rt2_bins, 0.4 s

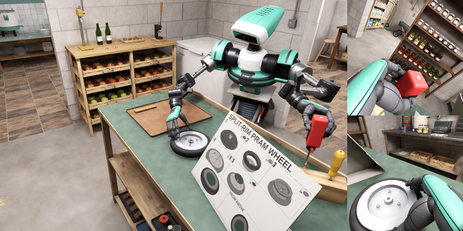R 726 -74 872, 11 63 -77, 99 0 14, 96, tips 16 -13 122, 21 106 124, 4 106 125, -12 107 122, -28 104 102. L 732 457 1084, 92 20 -33, 22 -98 1, 36, tips 16 -19 124, 22 -70 125, 5 -71 125, -12 -71 121, -27 -68 109. Base. Camera 1587 463 1523, -72 -50 -48, -57 82 0

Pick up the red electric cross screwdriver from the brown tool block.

0 128 128 128 128 128 128 18 128 128 128 128 128 128 128 128 128 128 128 128 128 128 128 112 77 133 128 128 92 200 128 128 128 128 128 128 128 128 128 128 128 128 128 128 128 128 128 128
